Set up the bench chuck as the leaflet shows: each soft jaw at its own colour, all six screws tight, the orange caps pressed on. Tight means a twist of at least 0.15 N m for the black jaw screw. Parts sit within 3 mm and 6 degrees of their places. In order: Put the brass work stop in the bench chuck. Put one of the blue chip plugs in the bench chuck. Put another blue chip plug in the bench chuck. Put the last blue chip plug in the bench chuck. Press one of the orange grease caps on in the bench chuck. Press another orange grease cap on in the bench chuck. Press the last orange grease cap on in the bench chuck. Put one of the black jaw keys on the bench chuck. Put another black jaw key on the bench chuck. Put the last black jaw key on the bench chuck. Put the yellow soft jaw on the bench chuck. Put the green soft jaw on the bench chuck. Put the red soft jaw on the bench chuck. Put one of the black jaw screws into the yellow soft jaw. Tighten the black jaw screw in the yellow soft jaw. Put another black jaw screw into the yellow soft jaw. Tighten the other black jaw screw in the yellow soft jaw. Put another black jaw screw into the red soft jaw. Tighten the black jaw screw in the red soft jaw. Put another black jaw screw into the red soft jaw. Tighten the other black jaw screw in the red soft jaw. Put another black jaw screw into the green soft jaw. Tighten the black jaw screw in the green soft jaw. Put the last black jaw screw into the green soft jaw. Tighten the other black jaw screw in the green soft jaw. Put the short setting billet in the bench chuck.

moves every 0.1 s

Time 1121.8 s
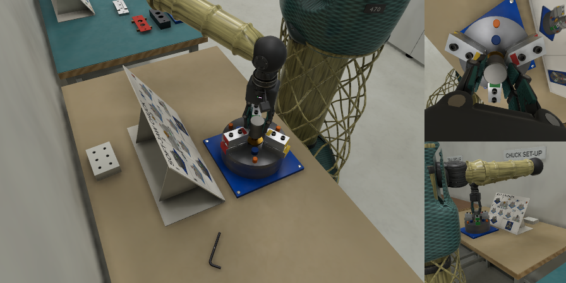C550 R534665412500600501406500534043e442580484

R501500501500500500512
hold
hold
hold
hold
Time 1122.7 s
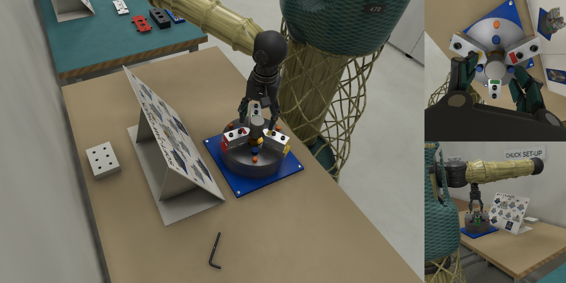C550 R533660412500600501406500534079e442579486

R494462502
R479460506
R463464510500500501500
R456474512
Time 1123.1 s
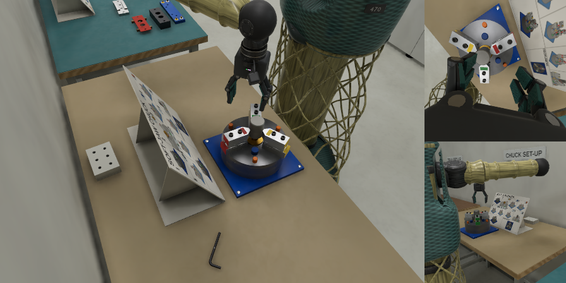C550 R522643415500600500406500534079e440581500

R458484511e496513546
R468491508e498508534
R480496505e499505521
R491499503e500502508
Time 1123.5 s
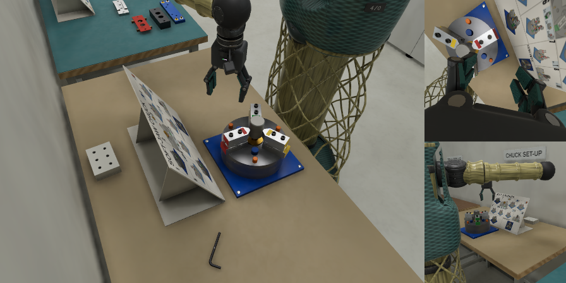C550 R510640419500600500406500534079e439585515

R497499502
hold
hold
hold
R502500499
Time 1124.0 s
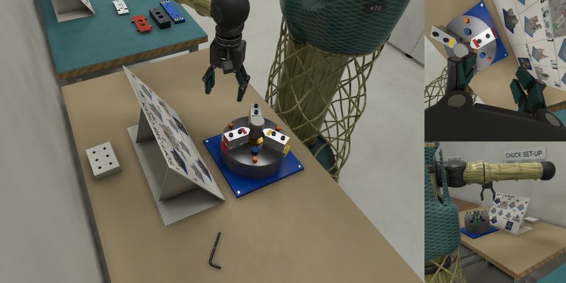C550 R509640419500600501406499534079e439585516

hold
hold
R500499500
hold
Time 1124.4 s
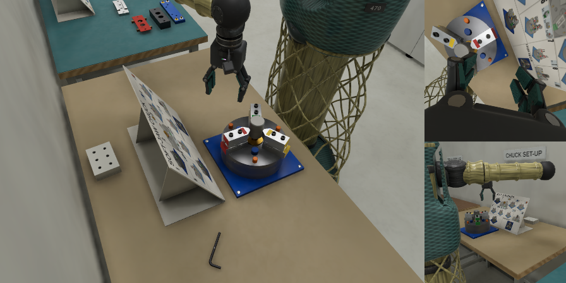C550 R510640419500600501406499534079e439585515

hold
hold
hold
hold
